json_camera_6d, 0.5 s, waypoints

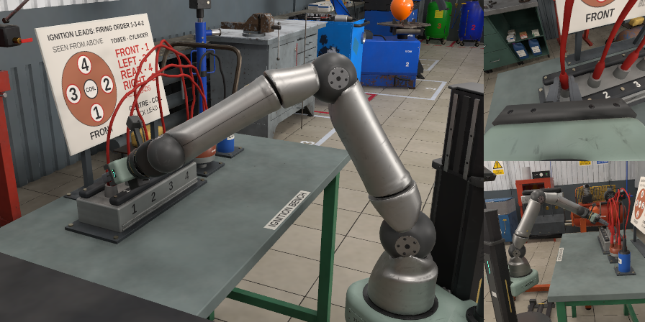R -296 34 1221, -66 22 72, 67 -26 70, 15. Base. Camera 1397, 0 -94 -35
{"arm": {"position": [-0.296, 0.034, 1.221], "rotation": [-0.341, -0.940, -0.026, 0.668, -0.262, 0.696], "gripper": 0.015}, "base": [0.000, 0.000, 0.000]}

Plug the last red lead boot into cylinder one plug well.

{"arm": {"position": [-0.296, 0.031, 1.220], "rotation": [-0.342, -0.939, -0.026, 0.668, -0.262, 0.696], "gripper": 0.027}, "base": [0.000, 0.000, 0.000]}
